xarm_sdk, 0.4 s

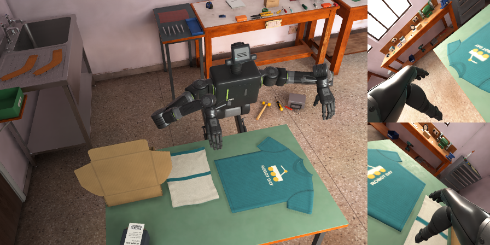R 437 -221 222, 0 0 -100, 100 0 0, 96, tips 15 -11 123, 21 104 125, 4 105 125, -13 106 122, -28 104 103. L 422 364 272, 0 0 -100, -100 0 0, 96, tips 15 11 123, 21 -104 125, 4 -105 125, -13 -105 122, -28 -104 103. Base. Camera 1612 -520 1499, -73 8 -68, 19 98 -8
right.set_servo_cartesian([437.2, -220.9, 221.8, 180.0, 0.1, 90.0])
right.set_gripper_position(850)
right.move_thumb(15.0, -11.1, 123.3)
right.move_index(21.1, 104.4, 124.7)
right.move_middle(4.0, 105.4, 125.3)
right.move_ring(-12.5, 105.6, 121.7)
right.move_little(-28.2, 103.7, 102.6)
left.set_servo_cartesian([421.7, 363.8, 271.5, -180.0, -0.1, -89.9])
left.set_gripper_position(850)
left.move_thumb(15.1, 11.1, 123.4)
left.move_index(21.1, -104.4, 124.7)
left.move_middle(4.0, -105.3, 125.3)
left.move_ring(-12.5, -105.5, 121.6)
left.move_little(-28.2, -103.7, 102.6)
base.move(0.0, 0.0, 0.0)

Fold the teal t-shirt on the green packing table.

right.set_servo_cartesian([500.0, -216.2, 192.3, 180.1, 0.1, 90.0])
right.set_gripper_position(560)
right.move_thumb(15.2, 9.1, 124.4)
right.move_index(21.0, 84.4, 125.6)
right.move_middle(4.0, 85.1, 125.3)
right.move_ring(-12.5, 85.1, 121.7)
right.move_little(-27.1, 89.5, 108.9)
left.set_servo_cartesian([489.1, 322.7, 228.0, -180.1, -0.1, -90.0])
left.set_gripper_position(559)
left.move_thumb(15.2, -9.2, 124.4)
left.move_index(21.0, -84.4, 125.6)
left.move_middle(4.0, -84.9, 125.3)
left.move_ring(-12.5, -85.1, 121.6)
left.move_little(-27.1, -89.5, 108.9)
base.move(0.0, -0.1, 0.0)
